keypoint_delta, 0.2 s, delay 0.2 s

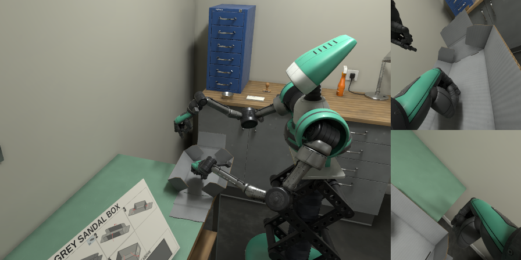R -51 755 1523, 8 100 -3, -99 8 7, 0, tips 21 44 81, 17 48 125, 6 43 74, -10 40 66, -22 39 60. L 51 911 1370, -6 97 23, 22 24 -95, 0, tips 21 -44 80, 17 -49 124, 7 -43 75, -10 -41 66, -22 -39 60. Base. Camera 926, 1 43 90, 100 -2 0

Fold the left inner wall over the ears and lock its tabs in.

R429555475547481450549490452t500500500i500500500m500500500r500500500l500500500 L499513502501500497501501497t500500500i497486503m500500500r500500501l500500500 B500500500
